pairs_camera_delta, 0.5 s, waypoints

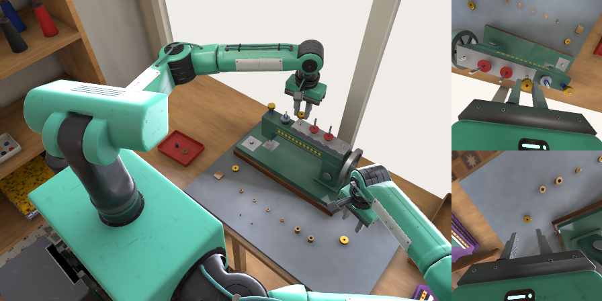R 367 207 1012, 7 64 76, -53 -62 57, 40. L 239 -117 1099, 6 64 76, -83 -40 40, 23. Base. Camera 1068, -6 -64 -76

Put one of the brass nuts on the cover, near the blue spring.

R: position x=+0 y=+0 z=+1 rotation rx=+0.0 ry=-0.4 rz=-0.5 | L: position x=+0 y=+9 z=+10 grip=-23 | base forward=+0 left=+0 turn_left=+0.0
